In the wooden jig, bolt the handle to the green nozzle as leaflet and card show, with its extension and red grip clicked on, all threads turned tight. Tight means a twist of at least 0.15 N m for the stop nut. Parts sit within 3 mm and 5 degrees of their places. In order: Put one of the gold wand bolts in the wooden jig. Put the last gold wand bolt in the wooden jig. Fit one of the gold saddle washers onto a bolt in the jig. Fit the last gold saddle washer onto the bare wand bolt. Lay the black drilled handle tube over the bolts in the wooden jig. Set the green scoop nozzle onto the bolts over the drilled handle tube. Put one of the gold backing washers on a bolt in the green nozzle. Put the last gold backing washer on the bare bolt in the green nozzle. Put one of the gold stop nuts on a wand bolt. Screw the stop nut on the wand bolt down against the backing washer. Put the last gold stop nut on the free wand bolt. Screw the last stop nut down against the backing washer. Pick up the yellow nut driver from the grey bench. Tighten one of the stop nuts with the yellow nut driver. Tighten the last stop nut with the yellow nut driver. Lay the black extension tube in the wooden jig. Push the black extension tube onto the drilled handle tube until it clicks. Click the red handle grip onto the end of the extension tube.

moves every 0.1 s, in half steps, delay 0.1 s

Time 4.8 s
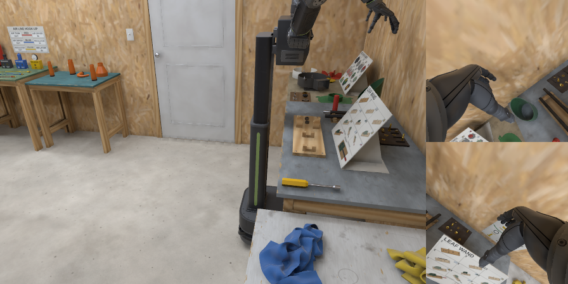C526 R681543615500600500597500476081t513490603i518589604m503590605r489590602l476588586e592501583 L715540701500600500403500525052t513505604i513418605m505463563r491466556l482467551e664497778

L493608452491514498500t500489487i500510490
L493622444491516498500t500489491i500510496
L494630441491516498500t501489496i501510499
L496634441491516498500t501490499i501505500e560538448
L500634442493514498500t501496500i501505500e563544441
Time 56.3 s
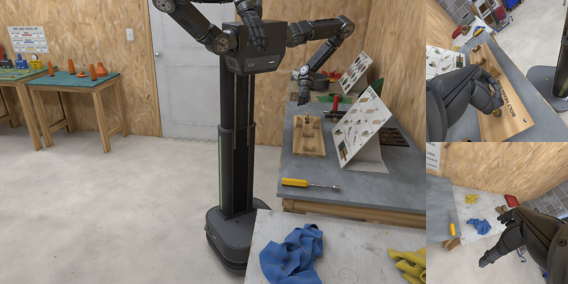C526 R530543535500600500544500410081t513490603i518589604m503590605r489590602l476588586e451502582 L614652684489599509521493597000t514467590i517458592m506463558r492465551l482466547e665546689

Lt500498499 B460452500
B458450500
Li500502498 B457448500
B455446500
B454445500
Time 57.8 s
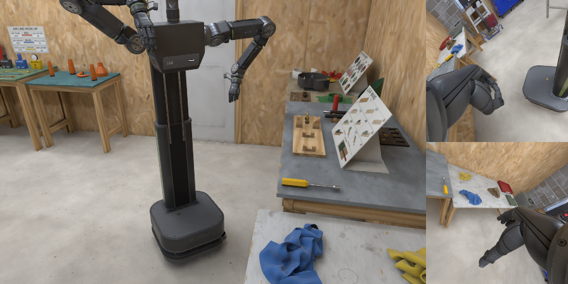C526 R433543558500600500544500410081t513490603i518589604m503590605r489590602l476588586e354501605 L517652707490599509521493597000t515467590i516458591m506463558r492465551l482466547e568546712

Li501501499 B489485500
B494492500
hold
Li500502499
hold
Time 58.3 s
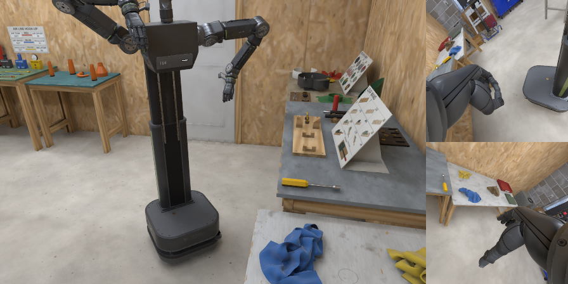C526 R427543560500600500544500410081t513490603i518589604m503590605r489590602l476588586e346501607 L511652708490599509521493597000t515467590i517457591m506463558r492465551l482466547e560546714

hold
hold
hold
hold
hold
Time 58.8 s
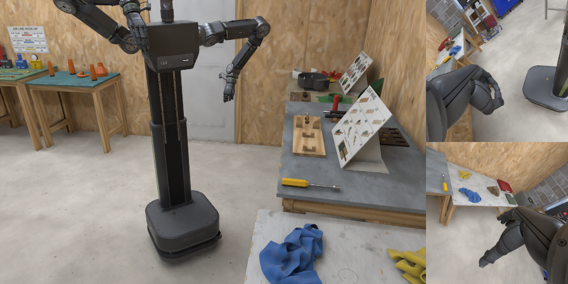C526 R427543560500600500544500410081t513490603i518589604m503590605r489590602l476588586e346501607 L511652708489599509521493597000t515467590i517457591m506463558r492465551l482466547e560545714

hold
hold
hold
Ri499500500m500489500r500496501
Ri497500500m500467492r500476499l501487505
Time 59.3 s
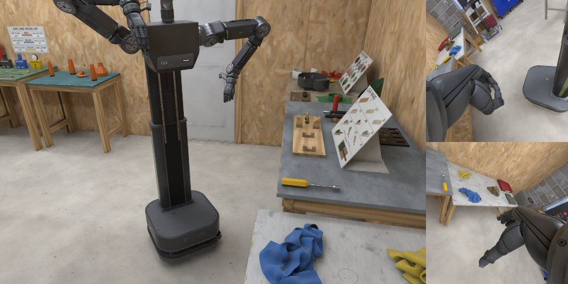C526 R428543560500600500544500410081t513490603i518589604m503589605r489590602l476588586e346501607 L511652708489599509521493597000t515467590i517457591m506463558r492465551l482466547e560545714

Ri496500500m501452473r501449481l504461502
Ri496500500m502460461r502450459l506447481
Rm502480466r503471456l505460461
Rl503483465
hold
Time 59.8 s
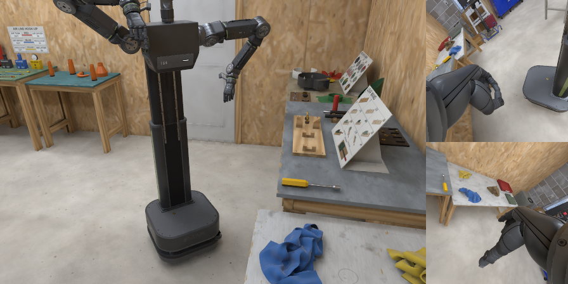C526 R428543560500600500544500410060t513490603i513588604m505537566r492534561l482532562e346501607 L511652708489599509521493597000t515467590i517457591m506463558r492465551l482466547e560546714

Rl500501494
R494508500502504499500t500504501i500496501r500500499
R487530496509512492500t500508500i500490497
R478560491517522486500t500511496i500488491
R467588486525534478500t500513490i500490489
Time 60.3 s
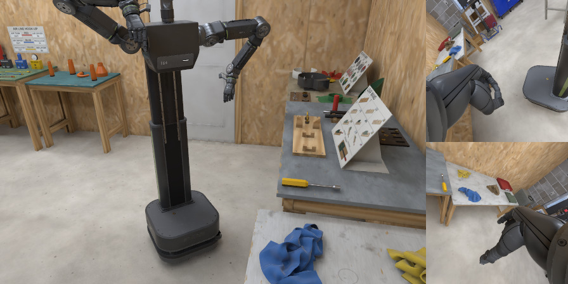C526 R427546559503600503540502409050t513495604i513579605m505537563r491534556l482533551e345502607 L511652709489599509521493597000t515467590i517457591m506463558r492465551l482466547e560545714

R458608481529544473500t500512487i500491488
R454620480534552470500t500512490i500490494
R451626481534554470500t501511495i501490497
R453626484536556471500t500505500i500498499m500500499l500500499
R455626489535558473500t501511498i502490497m500500498r500500498l501500498
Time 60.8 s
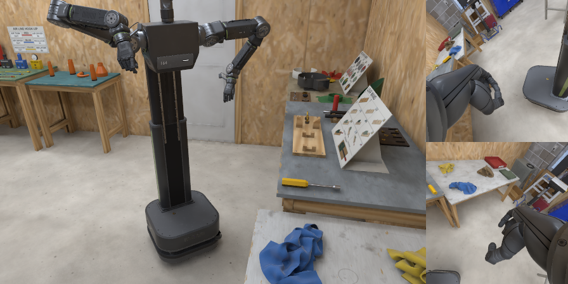C526 R419570556527594521509519402023t513514591i513563592m505537563r491534556l482533551e337516603 L511652708489599509521493597000t515467590i517457591m506463558r492465551l482466547e560545714

R458626494536560477500t500501499i500498500m499500500r500500499l501500500
R460626501535560481500t500501499
R460626509534562483500t500498500i500502501m500500501r500500501
R464624516536562485500t500498500i500501500
R465622525536562485500t500501500
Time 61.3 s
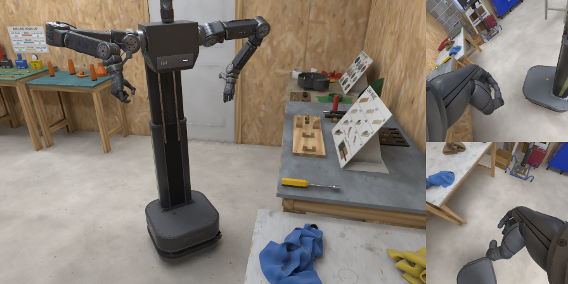C526 R411597555553580526473545415018t514518590i514560591m505537562r492534555l482533550e329536601 L511652708489599509521493597000t515467590i517457591m506463558r492465551l482466547e560545714

R468620532535562487500t500501500
R470618537534564489500t500501500
R473618542535564494500
R475616549537564496500
R476614553536564498500
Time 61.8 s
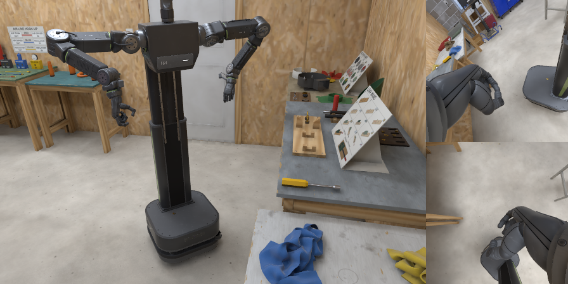C526 R405623562571569516446567450018t514518590i514561591m505537562r492534556l482533550e328545601 L511652708489599509521493597000t515467590i517457591m506463558r492465551l482466547e560545714

R479610558536564498500
R482608561535564500500
R487604567535564502500
R491602574536564506500
R493600579535564508500
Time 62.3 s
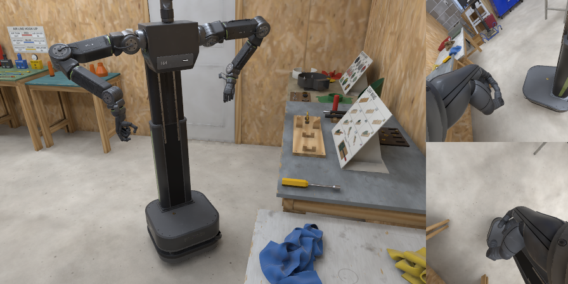C526 R402646574575566499434575499018t514518590i514561591m505537562r492534556l482533550e327560603 L511652708489599509521493597000t515467590i517457591m506463558r492465551l482466547e560545714

R498596585536564511500
R503592588536562511500
R506588593536562513500
R511586599535562516500
R513584606536560519500
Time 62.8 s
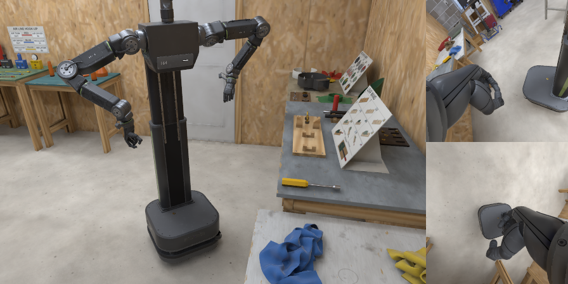C526 R402667592566574484440564549018t514518590i514561591m505537562r492534556l482533550e329579610 L511652708489599509521493597000t515467590i517457591m506463558r492465551l482466547e560545714

R516578609536560521500
R521576613537560523500
R524572616536558525500
R527572622535556529500
R529568627535556531500
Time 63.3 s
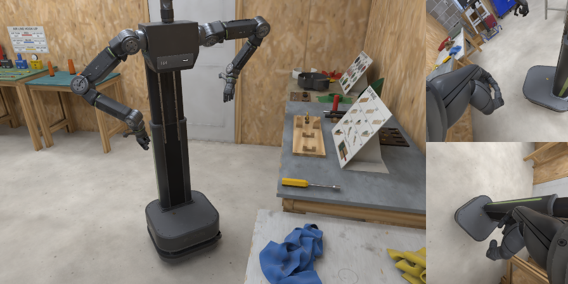C526 R405685616544588481463537585018t514518590i514561591m505537562r492534556l482533550e336598622 L511652709489599509521493597000t515467590i517457591m506463558r492465551l482466547e560545714

R533566629532554532500
R534564631530550532500e560562559
R536564632528546533500e564556558
R537564630525544535500
R535564629523544534500
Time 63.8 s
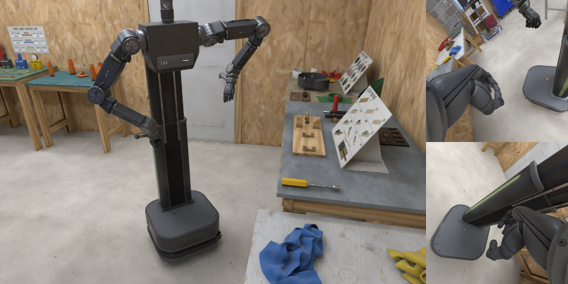C526 R412700644516598491493511599018t514518590i514561591m505537562r492534556l482533550e348613636 L511652709489599509521493597000t515467590i517457591m506463558r492465551l482466547e560546714

R534562631519540535500
R533560629514534531500
R530556617510530528500
R525546593506524523500
R515528556504516514500
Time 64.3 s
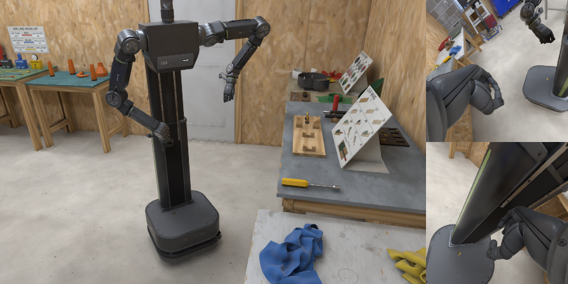C526 R419713671491600502519500598018t514518590i514561591m505537562r492534556l482533550e364622652 L511652709489599509521493597000t515467590i517457591m506463558r492465551l482466547e560545714

hold
R500502506
hold
hold
hold
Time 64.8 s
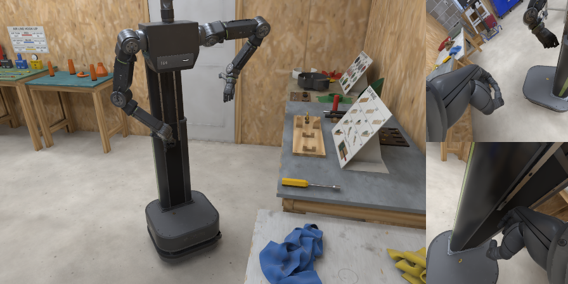C526 R420716676486599503524500597018t514518590i514561591m505537562r492534556l482533550e369623656 L511652709489599509521493597000t515467590i517457591m506463558r492465551l482466547e560546714

hold
hold
R497500497
hold
hold
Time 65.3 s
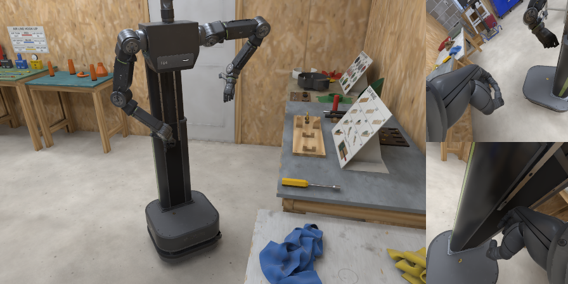C526 R420716676487599503524500597018t514518590i514561591m505537562r492534556l482533550e369623655 L511652709489599509521493597000t515467590i517457591m506463558r492465551l482466547e560546714

hold
hold
R500502500 L498502499
R500508500e501508502 L498506499e500508500
R500516500e501516502 L498514499t500497499i500503499e500516500
R498524499e499526502 L499522498e501524498
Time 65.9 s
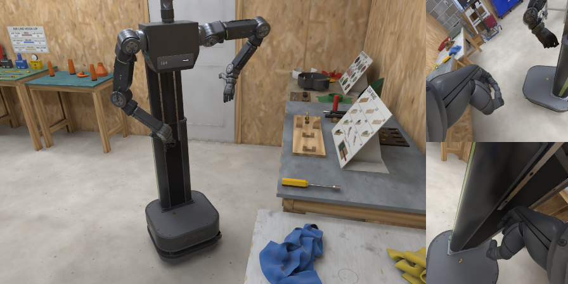C526 R420716676487599503524500597018t514518590i514561591m505537562r492534556l482533550e370623655 L511653709489599509521493597000t515467590i517457591m506463558r492465551l482466547e560546714

R499530498e500532500 L499530498t500498499i500502499e501532498
R499538498e500540500 L499538498e500540500
R499546498e500546500 L498546499e499548502
R498556499e504552499 L498554499e499554504
R498562499e507554498 L498562499e498560506
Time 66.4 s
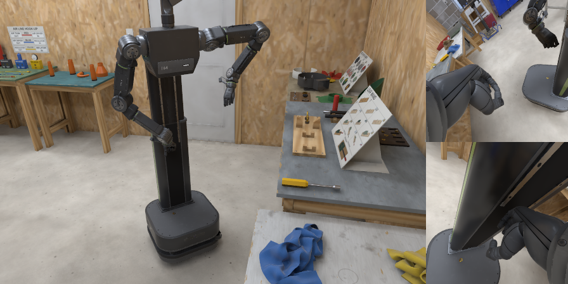C526 R420723676487599503524500597018t514518590i514561591m505537562r492534556l482533550e370630656 L511660709489599509521493597000t514467590i516458591m506463558r492465551l482466547e560553714

R500560500e507554498 L498560499e498558506
R498556499e504554499 L498556499e499556504
R500552500e500552500 L499550498e500552500
R498554499e502552501 L499552498e500552500
R498550499e500552500 L499550498e500550500
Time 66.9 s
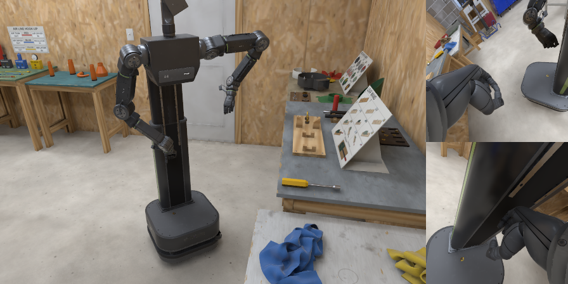C526 R420736676487599503524500597018t514518590i514561591m505537562r492534556l482533550e371642655 L511673709489599509521493597000t514467590i516458591m506463558r492465551l482466547e560565715

R499550498e500552500 L498550499e500552500
R500552500e500552500 L498550499e500552500
R500550500e500552500 L498550499e501552498
R500552500e502552501 L500552500e500552500
R498550499e500552500 L500550500e500550500
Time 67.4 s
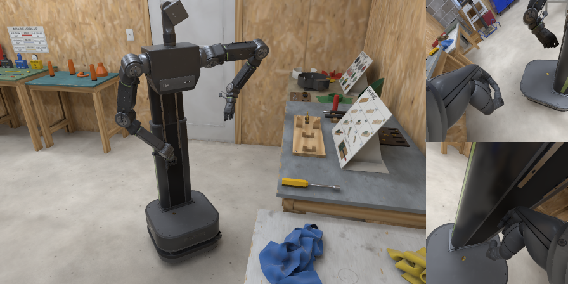C526 R420747676487599503524500597018t514518590i514561591m505537562r492534556l482533550e371653655 L511684709489599509521493597000t514467590i516458591m506463558r492465551l482466547e560576715

R498550499e500552500 L498550499e500550500
R498550499e499552502 L498548499e501550498
R498552499e502552501 L498552499e500552500
R500550500e500550500 L499548498e501550498
R501548498e500550500 L499548498e500548500
